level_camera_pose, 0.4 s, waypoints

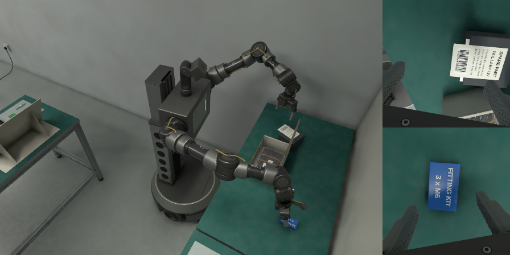R 431 1281 640, 25 97 -6, -24 0 -97, 80. L 543 1165 1261, 0 100 0, 51 0 -86, 110. Base. Camera 2097, -2 71 70, 100 3 0
R608820410525597494476500403080 L636791565500600500551500414110 B500500500

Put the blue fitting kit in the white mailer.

R611819410522597487449500414080
